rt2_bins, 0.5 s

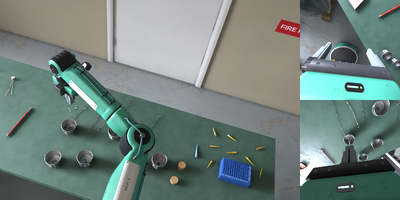R 700 -402 203, 0 -1 -100, -93 -37 1, 2. L 664 7 193, 0 0 -100, 2 -100 0, 110. Camera -33 -263 1138, 51 -36 -78, -47 -88 10

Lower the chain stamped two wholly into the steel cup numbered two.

0 72 46 128 129 128 128 254 128 128 128 128 128 128 0
